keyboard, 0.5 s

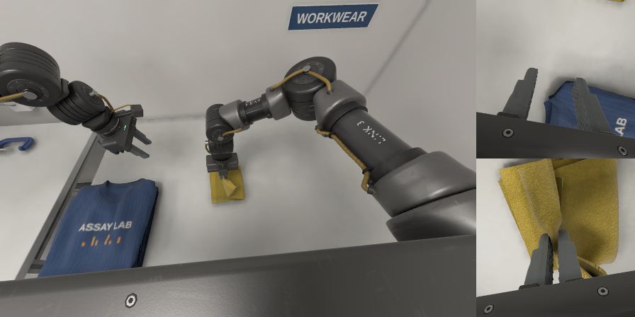R -60 618 346, -3 100 -1, 99 3 14, 8. L -298 440 347, 25 96 16, 10 14 -99, 41. Base. Head -5 55. Camera 1451, 0 82 57, 100 0 0

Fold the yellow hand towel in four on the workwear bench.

R> a24 f24 s4 l1 x3
